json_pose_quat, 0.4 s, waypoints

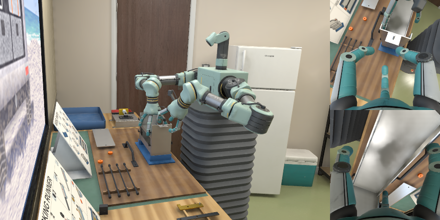R 410 2 144, -4 -1 -100, 100 0 -4, 142, tips 0 -84 146, 84 49 138, -84 49 139. L 404 219 240, 22 -62 -75, -69 -64 33, 56, tips 0 36 146, 31 -18 146, -31 -18 147. Base. Camera 831 1426 611, -31 -92 -23, -95 31 4
{"right": {"position": [0.410, 0.002, 0.144], "rotation": [0.013, -0.705, -0.709, 0.018], "gripper": 0.142, "thumb": [0.000, -0.084, 0.146], "index": [0.084, 0.049, 0.138], "middle": [-0.084, 0.049, 0.139]}, "left": {"position": [0.404, 0.219, 0.240], "rotation": [0.270, 0.878, -0.326, 0.224], "gripper": 0.056, "thumb": [0.000, 0.036, 0.146], "index": [0.031, -0.018, 0.146], "middle": [-0.031, -0.018, 0.147]}, "base": [0.000, 0.000, 0.000]}

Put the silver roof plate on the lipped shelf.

{"right": {"position": [0.412, -0.001, 0.250], "rotation": [0.013, -0.702, -0.712, 0.018], "index": [0.073, 0.042, 0.145], "middle": [-0.073, 0.042, 0.145]}, "left": {"position": [0.403, 0.219, 0.240], "rotation": [0.271, 0.877, -0.326, 0.224], "gripper": 0.057, "thumb": [0.000, 0.037, 0.146]}}
